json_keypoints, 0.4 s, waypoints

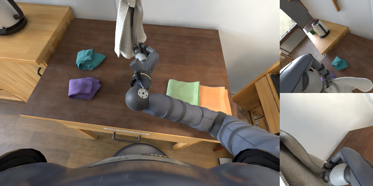R 507 6 978, 87 47 -13, 48 -88 0, 0, tips 15 39 125, 20 52 126, 2 48 125, -13 47 122, -28 49 109. L 528 36 1163, 0 0 -100, -34 -94 0, 1, tips 8 -38 124, 20 -51 125, 5 -59 125, -12 -49 121, -28 -51 110. Base. Head 0 62. Camera 115 0 1347, 47 0 -88, 0 -100 0
{"right": {"points": [402.8, -50.3, 994.2, 502.6, 15.0, 978.0, 512.1, -2.6, 978.1], "thumb": [15.1, 39.2, 124.9], "index": [20.2, 52.0, 126.1], "middle": [2.1, 47.7, 124.9], "ring": [-12.5, 46.7, 121.9], "little": [-27.7, 48.9, 109.1]}, "left": {"points": [527.9, 36.2, 1282.8, 524.4, 25.9, 1162.8, 531.8, 46.1, 1162.8], "thumb": [8.2, -38.3, 123.8], "index": [19.8, -50.8, 125.3], "middle": [4.6, -58.8, 125.2], "ring": [-12.2, -49.4, 121.4], "little": [-28.0, -50.8, 109.6]}, "base": [0.0, 0.0, 0.000], "head": [0.000, 1.082]}

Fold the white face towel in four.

{"right": {"points": [399.8, -49.5, 994.7, 499.7, 15.9, 978.5, 509.2, -1.7, 978.6], "thumb": [19.3, 74.8, 106.3], "index": [19.2, 30.0, 116.1], "middle": [4.5, 38.6, 119.8], "ring": [-12.5, 47.5, 121.9], "little": [-27.6, 48.8, 109.1]}, "left": {"points": [528.1, 36.0, 1282.8, 524.9, 26.4, 1162.8, 531.7, 45.2, 1162.8], "thumb": [19.5, -72.5, 106.7], "index": [19.6, -33.1, 117.3], "middle": [4.8, -49.5, 121.1], "ring": [-12.0, -49.5, 121.1]}, "base": [-0.1, 0.0, 0.000]}
